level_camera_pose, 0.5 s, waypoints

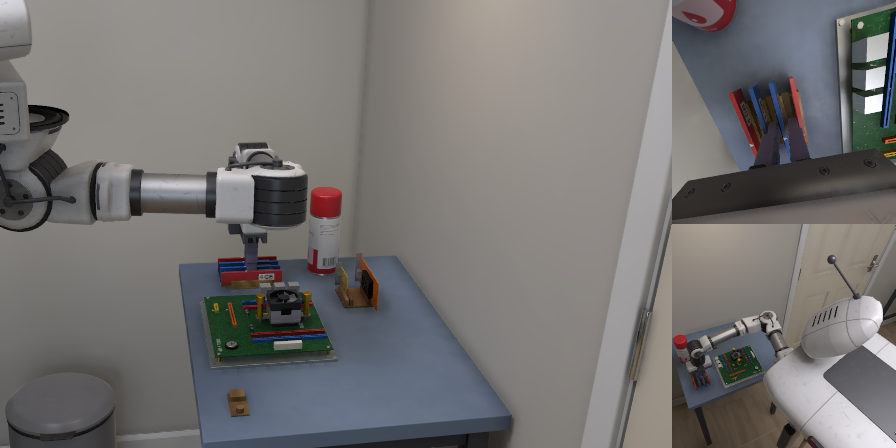R -130 691 1516, 0 100 0, 22 0 -97, 13. Base. Camera 725, 2 36 93, 100 -6 0
R468673629500600500522500403013 B500500500

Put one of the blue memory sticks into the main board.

R468673629501600500522500403000
